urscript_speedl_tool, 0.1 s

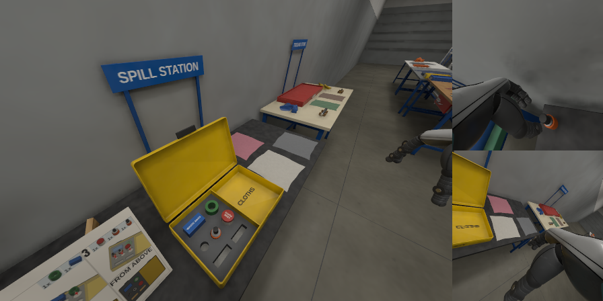R 394 233 221, 0 100 0, 17 0 98, 96, tips 15 -12 123, 21 106 124, 4 106 125. L -808 589 125, 0 100 0, 99 -1 14, 46, tips 15 -17 124, 21 -77 125, 4 -77 125. Base. Camera 701, 0 60 80, 100 0 0

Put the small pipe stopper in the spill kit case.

speedl(in_tool([0.000, 0.000, 0.000, 0.00, 0.00, 0.00]), a=5) # right
rq_move(0) # right
set_thumb([0.000, 0.000, 0.000]) # right
set_index([0.000, 0.000, 0.000]) # right
set_middle([0.000, 0.000, 0.000]) # right
speedl(in_tool([-0.001, -0.002, 0.014, 0.00, 0.00, 0.00]), a=5) # left
rq_move(133) # left
set_thumb([0.000, 0.000, 0.000]) # left
set_index([0.000, 0.000, 0.000]) # left
set_middle([0.000, 0.000, 0.000]) # left
set_base([0.000, 0.000, 0.00])
